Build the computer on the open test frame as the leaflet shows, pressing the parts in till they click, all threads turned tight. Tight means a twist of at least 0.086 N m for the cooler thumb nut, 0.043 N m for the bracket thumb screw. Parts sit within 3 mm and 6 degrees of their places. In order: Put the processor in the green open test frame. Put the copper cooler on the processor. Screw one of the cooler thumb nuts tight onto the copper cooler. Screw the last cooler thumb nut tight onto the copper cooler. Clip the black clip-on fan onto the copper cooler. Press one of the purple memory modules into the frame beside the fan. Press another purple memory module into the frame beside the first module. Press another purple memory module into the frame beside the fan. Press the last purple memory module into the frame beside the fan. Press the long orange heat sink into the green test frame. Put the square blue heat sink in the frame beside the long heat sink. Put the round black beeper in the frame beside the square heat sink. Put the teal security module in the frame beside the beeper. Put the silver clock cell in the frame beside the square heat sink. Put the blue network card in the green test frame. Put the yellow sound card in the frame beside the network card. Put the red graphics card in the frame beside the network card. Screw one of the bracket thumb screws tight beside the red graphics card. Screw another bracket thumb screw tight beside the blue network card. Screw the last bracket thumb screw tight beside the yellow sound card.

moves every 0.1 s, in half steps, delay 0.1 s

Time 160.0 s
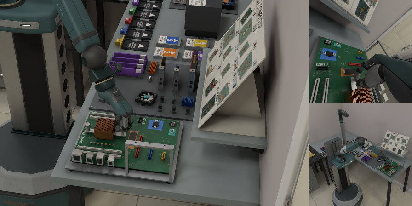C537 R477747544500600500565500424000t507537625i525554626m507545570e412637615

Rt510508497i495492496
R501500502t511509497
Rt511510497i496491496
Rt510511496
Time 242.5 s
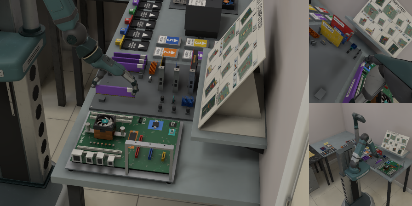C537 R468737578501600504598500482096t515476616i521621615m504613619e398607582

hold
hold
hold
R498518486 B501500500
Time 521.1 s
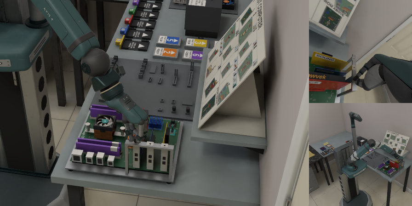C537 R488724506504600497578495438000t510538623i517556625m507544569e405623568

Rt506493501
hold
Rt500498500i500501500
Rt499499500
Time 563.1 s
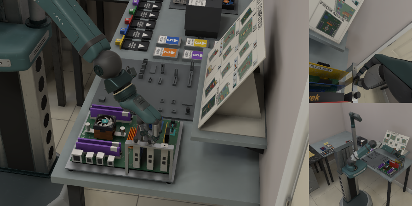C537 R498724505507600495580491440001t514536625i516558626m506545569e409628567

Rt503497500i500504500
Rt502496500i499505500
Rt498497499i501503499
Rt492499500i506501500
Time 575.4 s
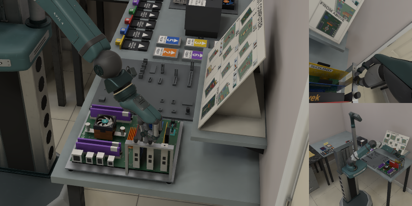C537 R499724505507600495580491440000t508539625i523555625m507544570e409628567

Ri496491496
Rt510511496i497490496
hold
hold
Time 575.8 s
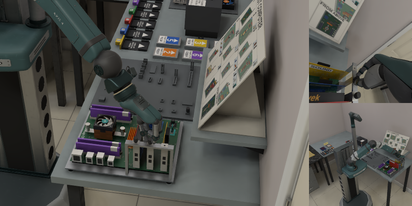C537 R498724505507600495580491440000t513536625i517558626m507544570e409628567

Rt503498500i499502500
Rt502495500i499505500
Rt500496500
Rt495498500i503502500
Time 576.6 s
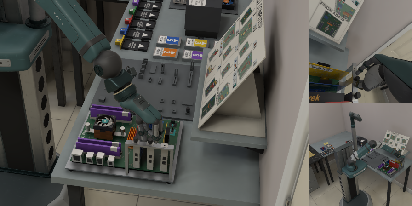C537 R499724505507600495580491440005t508533625i524561626m507544570e409628567

Rt506510498i496490497
Rt509511498i494489496
Rt510506500i496493498
Rt510506499i497493498
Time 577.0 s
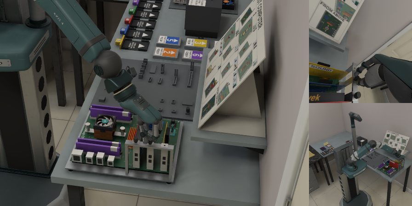C537 R499724505507600495580491440000t506540624i524554625m507544570e409628567

Ri497493497
Rt509508497i496492496
Rt509509497i496491496
Rt509510496i496491496
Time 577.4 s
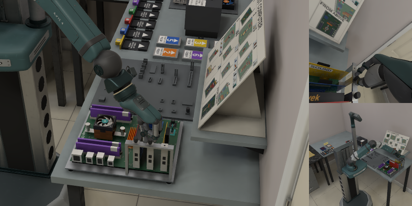C537 R499724505507600495580491440000t509538625i522556626m507544570e409628567

Rt509511496i497490496
Rt509512496
hold
Rt504499500i499501500
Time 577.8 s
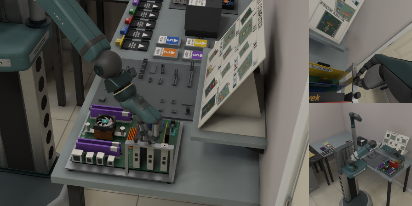C537 R498724505507600495580491440000t513536625i517558626m507544570e409628567

Rt503496500i499504500
Rt502496500i499504500
Rt498497500i502503500
Rt492500500i507501500
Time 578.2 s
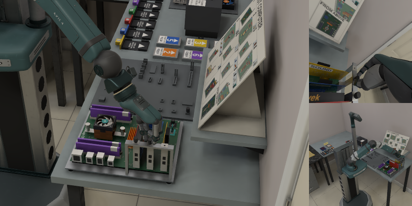C537 R499724505507600495580491440006t517532625i516562626m507544570e409628567

Rt488504500i511497500
Rt489506500i510494500
Rt495507499i504493499
Rt503509499i498491498
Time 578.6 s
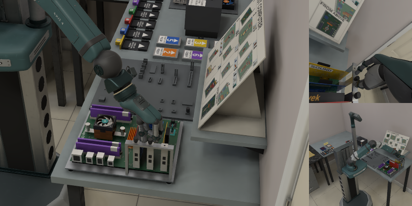C537 R499724505507600495580491440001t504535625i528558626m507544570e409628567

Rt509511498i495489497
Rt511507499i495492498
hold
Ri496493497
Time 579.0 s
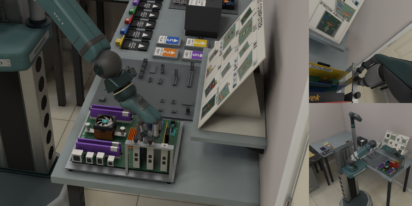C537 R498724505507600495580491440000t507539625i524554626m507544570e409628567

Rt509507498
Rt510508497i496492496
Rt510509497
Rt510510496i496490496
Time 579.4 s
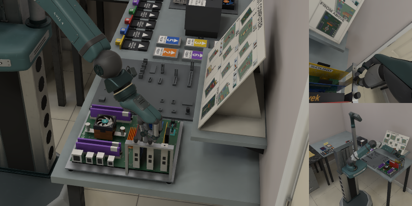C537 R499724505507600495580491440000t509538625i522556626m507544570e409628567

Rt509511496
hold
Rt503500500i499500500
Rt502498500i499503500
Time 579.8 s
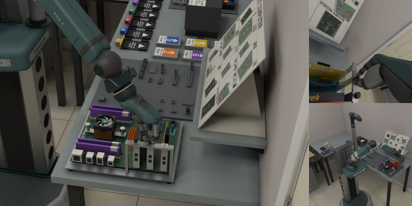C537 R498724505507600495580491440000t515536625i516558626m507544570e409628567

Rt502496500i499505500
Rt500497499i500504499
Rt495498500i505502500
Rt489502500i509498500
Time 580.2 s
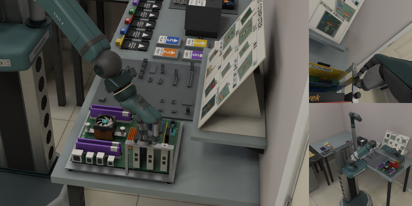C537 R499724505507600495580491440007t516532624i516562625m507544570e409628567

Rt488505500i511495500
Rt492507500i507493500
Rt500508500i501492499
Rt507511499i496490497
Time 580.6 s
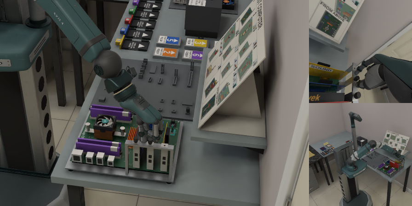C537 R499724505507600495580491440001t504535625i527558626m507544570e409628567

Rt510511498i494489496
Rt510506499i496493498
hold
Rt510507498i497493497
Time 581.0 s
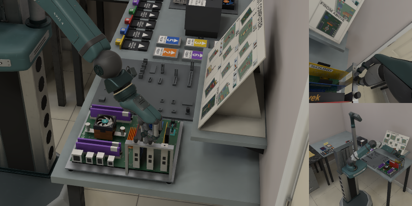C537 R499724505507600495580491440000t507540625i524554625m507544570e409628567

Ri496492496
Rt510509497i496492496
Rt510510496i496491496
Ri497490496
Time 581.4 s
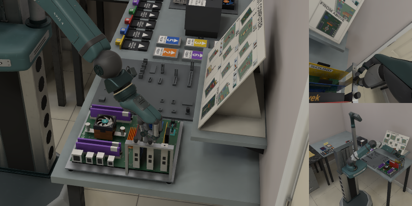C537 R499724505507600495580491440000t510537625i520557626m507544570e409628567

hold
Rt507513496
Rt504499500i499502500
Rt503496500i499505500
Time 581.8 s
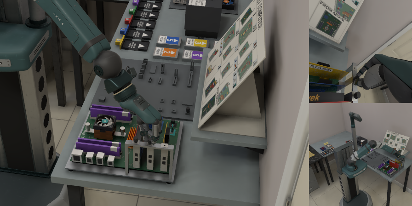C537 R498724505507600495580491440001t515535625i516558626m507544570e409628567

Rt502496500
Rt497497499i503503499
Rt491500500i508499500
Rt488504500i511496500
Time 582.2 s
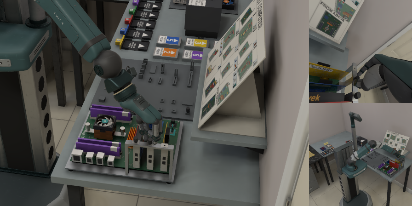C537 R499724505507600495580491440007t516532625i517562625m507544570e409628567

Rt489506500i509494500
Rt497508499i503493499
Rt505510499i497491498
Rt510511498i494489497
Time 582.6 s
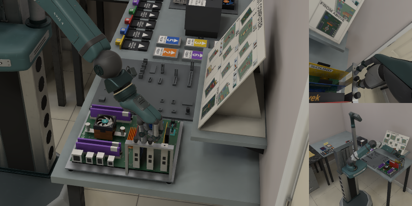C537 R499724505507600495580491440000t504538625i527555625m507544570e409628567

Rt510507499i495492498
Ri496493498
Rt510507499
Rt510508498i497492497
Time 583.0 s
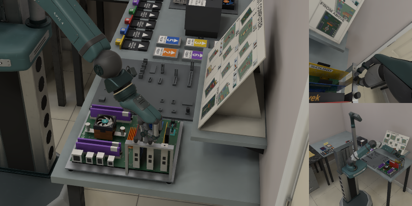C537 R499724505507600495580491440000t507539625i524555626m507544570e409628567

Rt510508497i496492496
Rt509509496
Rt509511496i497490496
Ri498489496
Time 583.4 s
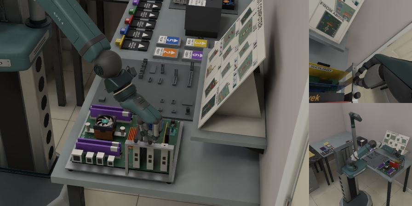C537 R499724505507600495580491440000t511536625i520557626m507544570e409628567

Rt507512496
Rt504500500i498501500
Rt503497500i499503500
Rt503496500i499505500
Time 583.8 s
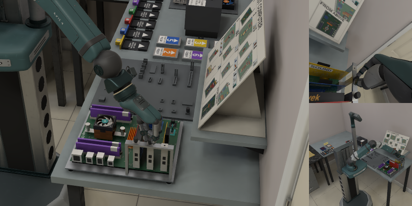C537 R498724505507600495580491440001t515535625i516558626m507544570e409628567

Rt499497499i501503499
Rt493499499i506501499
Rt488503500i510497500
Rt488506500i510495500
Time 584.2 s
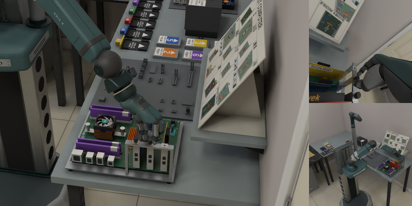C537 R499724505507600495580491440006t515532624i518562625m507544570e409628567

Rt493507500i505494500
Rt502508499i499492498
Rt508510498i495489497
Rt510510498i495489497
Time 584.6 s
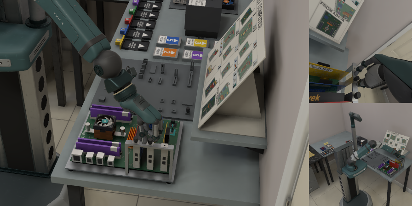C537 R499724505507600495580491440000t506540624i526554625m507544570e409628567

Rt509506499i496493498
Rt510506499
Ri497493497
Rt510508497i496492496
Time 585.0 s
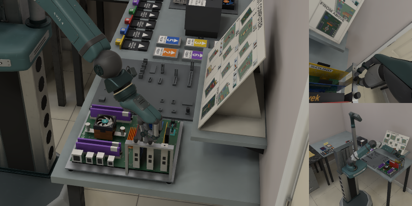C537 R499724505507600495580491440000t508539625i523555626m507544570e409628567

Rt510509497
Ri496491496
Rt510511496i497490496
hold
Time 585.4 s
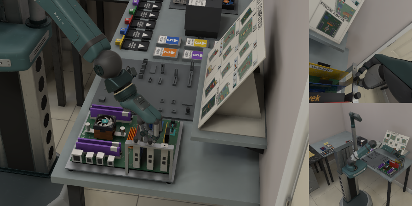C537 R499724506507600495580491440000t509537624i519557625m507544570e409628567

Rt511512496
Rt508497500i499503500
Rt508495500i499506500
Rt504495500
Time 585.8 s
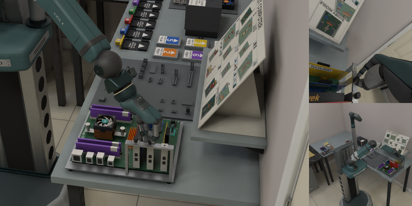C537 R498724505507600495580491440000t512536624i516558625m507544570e409628567

Rt497497500i504503500
Rt490501500i509499500
Rt488505500i511495500
Rt491507500i508493500
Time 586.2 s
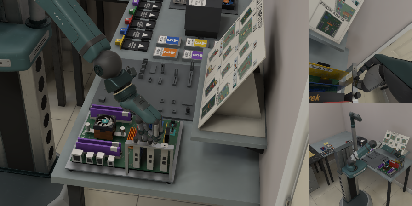C537 R498724505507600495580491440007t512531624i520562625m507544570e409628567

Rt499508500i502492499
Rt506510499i496490497
Rt509511499i494489497
Rt510506499i496493498
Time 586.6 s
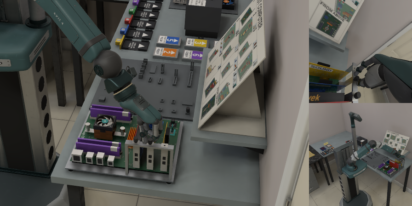C537 R499724505507600495580491440000t506540624i526554625m507544570e409628567

hold
Rt510506498i497493497
Rt510507498i496493497
Rt511508497i496493496
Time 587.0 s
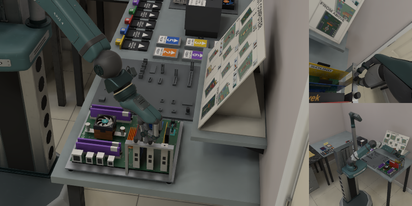C537 R499724505507600495580491440000t507539624i523554625m507544570e409628567

Ri496492496
Rt512509497i496492496
R497498499500500500500t513510497
hold
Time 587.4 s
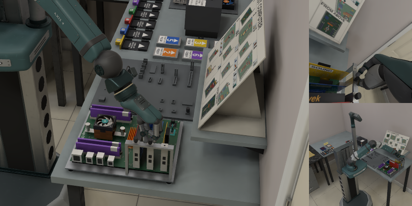C537 R499724505507600495580491440000t508538624i517557625m507544570e409628567

Rt509497501i499502500
Rt507493501i499505501
Rt507493501i499505501
Rt500496500i502503500
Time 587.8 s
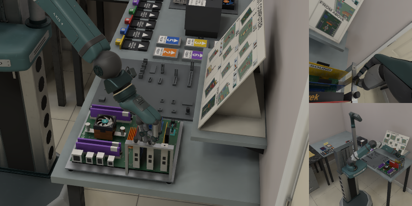C537 R498724505507600495580491440002t514534625i516560625m507544570e409628567

Rt493500500i507500500
Rt488504500i511497500
Rt489506500i510495500
Rt495507500i504494499
